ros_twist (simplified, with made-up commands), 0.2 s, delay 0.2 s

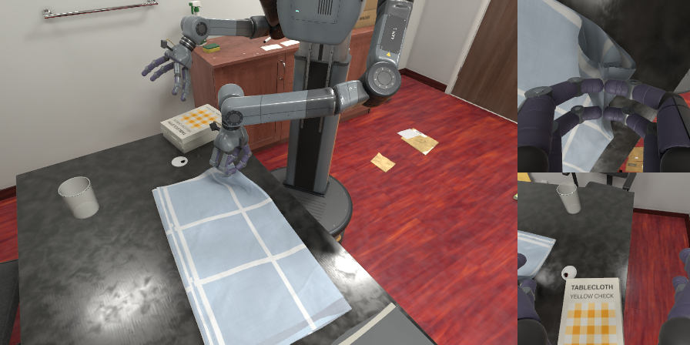R 366 -507 244, 66 -31 -69, -43 -91 0, 151, tips 22 -114 156, 22 114 160, -22 116 159, -22 -116 159. L 523 -141 76, 3 -5 -100, -95 32 -5, 0, tips 22 9 153, 22 -9 156, -22 -11 155, -22 9 155. Camera 1270 272 784, -70 -29 -65, -38 92 0

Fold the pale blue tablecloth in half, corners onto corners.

right_twist: {linear: {x: 0.000, y: 0.000, z: 0.000}, angular: {x: 0.00, y: 0.00, z: 0.00}}
right_gripper: {position: 0.151}
right_thumb: {thumb_x: 0.000, thumb_y: 0.000, thumb_z: 0.000}
right_index: {index_x: 0.000, index_y: 0.000, index_z: 0.000}
right_middle: {middle_x: 0.000, middle_y: 0.000, middle_z: 0.000}
right_ring: {ring_x: 0.000, ring_y: 0.000, ring_z: 0.000}
left_twist: {linear: {x: 0.116, y: 0.001, z: 0.049}, angular: {x: -0.12, y: 0.06, z: 0.48}}
left_gripper: {position: 0.000}
left_thumb: {thumb_x: 0.000, thumb_y: 0.000, thumb_z: 0.000}
left_index: {index_x: 0.000, index_y: 0.000, index_z: 0.000}
left_middle: {middle_x: 0.000, middle_y: 0.000, middle_z: 0.000}
left_ring: {ring_x: 0.000, ring_y: 0.000, ring_z: 0.000}
